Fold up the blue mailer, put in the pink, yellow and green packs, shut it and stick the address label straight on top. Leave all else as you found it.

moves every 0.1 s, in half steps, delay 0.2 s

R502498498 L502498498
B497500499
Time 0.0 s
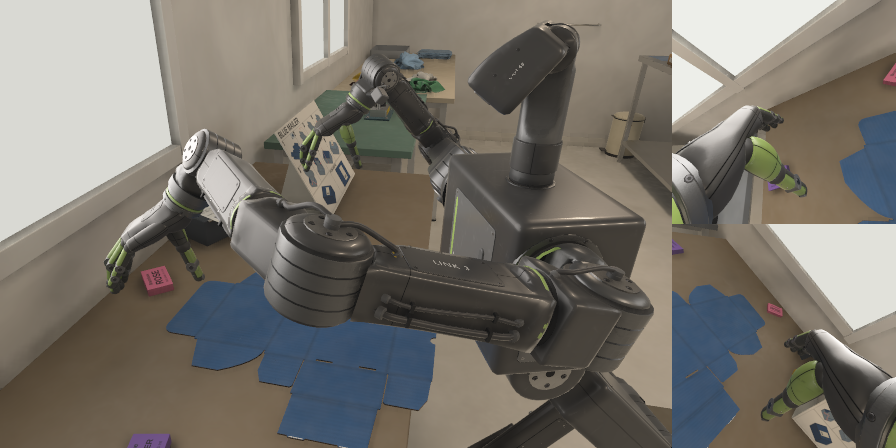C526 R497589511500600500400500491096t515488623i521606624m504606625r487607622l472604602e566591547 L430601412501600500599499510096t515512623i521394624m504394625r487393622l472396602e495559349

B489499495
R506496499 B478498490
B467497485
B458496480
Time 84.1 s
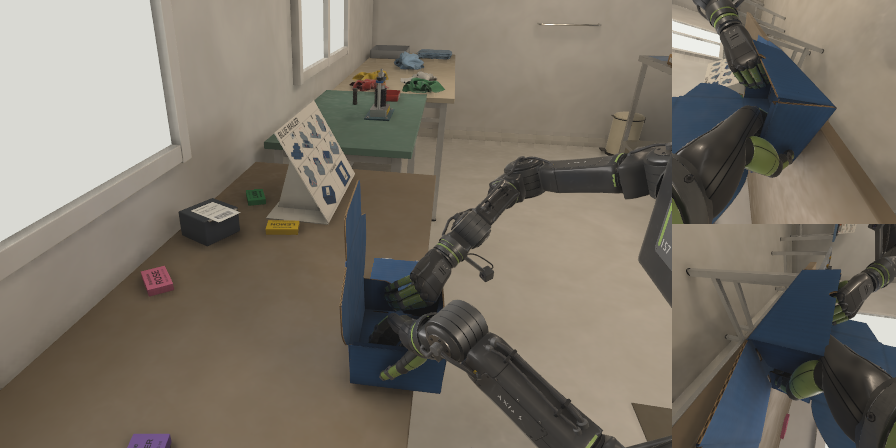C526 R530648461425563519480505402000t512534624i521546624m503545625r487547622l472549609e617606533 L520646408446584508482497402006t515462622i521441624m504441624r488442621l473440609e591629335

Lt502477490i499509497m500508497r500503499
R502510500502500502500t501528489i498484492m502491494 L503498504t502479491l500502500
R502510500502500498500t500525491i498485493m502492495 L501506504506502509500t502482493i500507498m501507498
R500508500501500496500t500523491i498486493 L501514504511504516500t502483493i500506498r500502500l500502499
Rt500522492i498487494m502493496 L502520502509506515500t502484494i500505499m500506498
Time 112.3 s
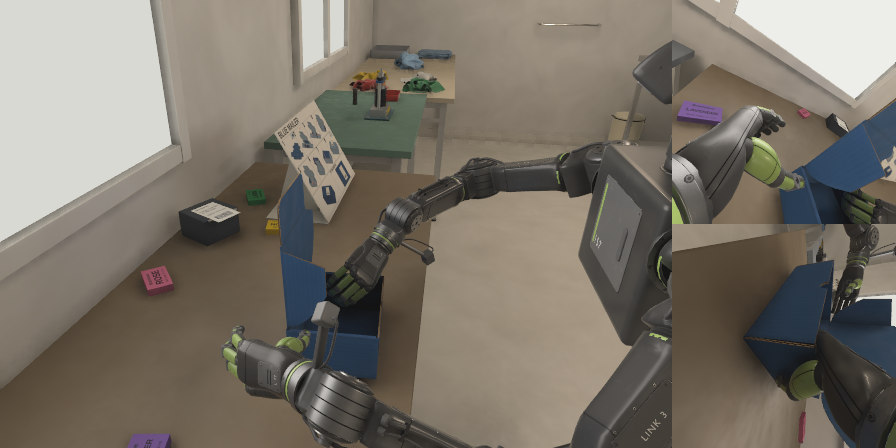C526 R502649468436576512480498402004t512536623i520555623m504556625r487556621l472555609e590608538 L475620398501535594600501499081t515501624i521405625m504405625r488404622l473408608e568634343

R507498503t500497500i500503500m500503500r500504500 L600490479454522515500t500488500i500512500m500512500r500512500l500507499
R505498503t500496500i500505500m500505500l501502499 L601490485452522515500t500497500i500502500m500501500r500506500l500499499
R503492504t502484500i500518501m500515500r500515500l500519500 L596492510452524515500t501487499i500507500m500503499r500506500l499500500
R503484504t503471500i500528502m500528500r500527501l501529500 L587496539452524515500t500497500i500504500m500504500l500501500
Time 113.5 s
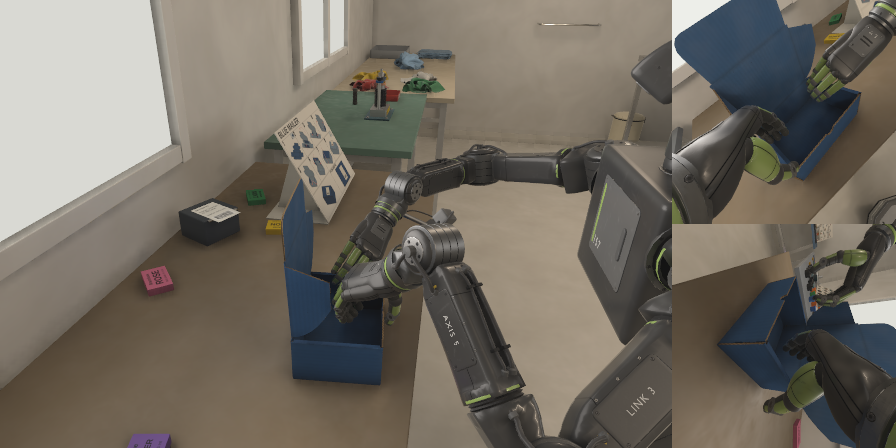C526 R507631470441580503486493401085t515497624i521596625m504597625r487597622l473594607e592599542 L514623423507599513584501446045t515483624i521423625m504423625r488422622l473421609e554619345

R502472534463526485500 L444534549485508505500
R497480537458530482500 L461548530493506503500
R497484539455532480500e534502520 L482564512498502502500
R498484541454532480500 L494574501
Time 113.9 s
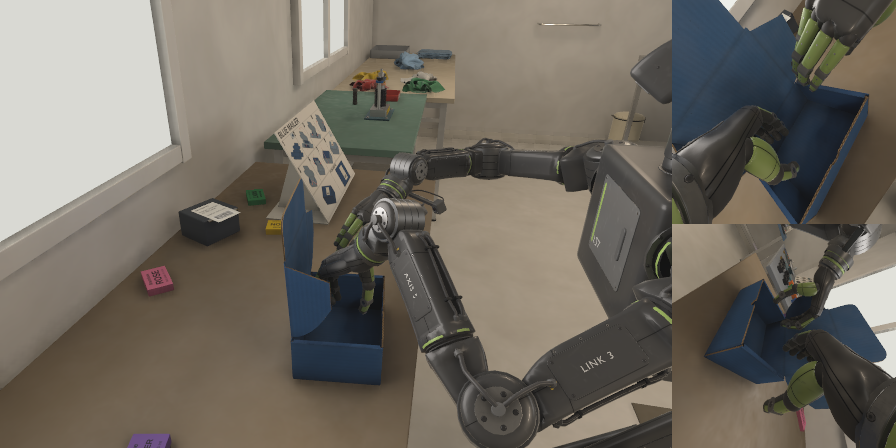C526 R508624476449586491467471410085t515497624i521596625m504597625r487597622l473594607e599599547 L503631434503600498580496440045t515483624i521423625m504423625r488422622l473421609e548616358

R498484541454532482500 L499576496
R498484541454532480500 L502574498
R498486541455530480500 L502556500
R498486541456530482500 L502534498
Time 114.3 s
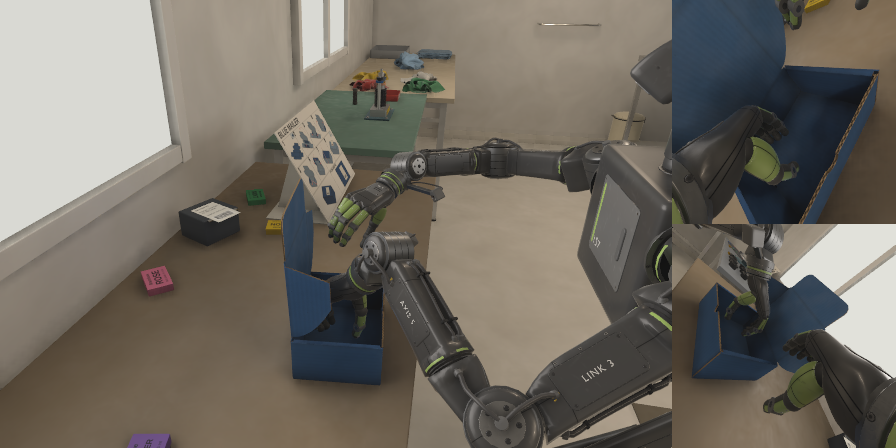C526 R508621486458585469440448439085t515497624i521596625m504597625r487597622l473594607e607600551 L502649435503600498580497440045t515483624i521423625m504423625r488422622l473421609e553623357

R499486539456532482500 L502526498
R499486539455532480500 L502526498
R499486539454532480500 L502524498
R493490538455532480500 L503522495
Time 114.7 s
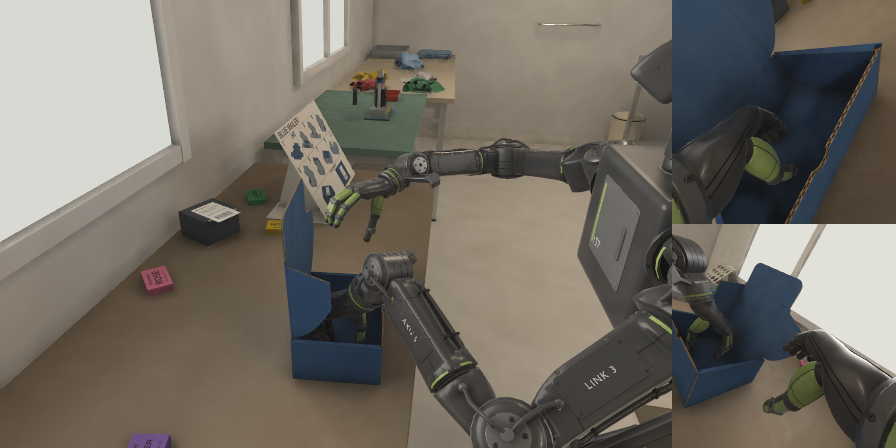C526 R508618493460579453423443470085t515497624i521596625m504597625r487597622l473594607e614601553 L502652435501600499580499440043t515483624i521425625m504424625r488422622l473421609e555626356

R471496530455530480500
R447502522456530482500e477494494 Li500497501
R434508517456532482500
R434506517454532480500 Li501497501m501498501
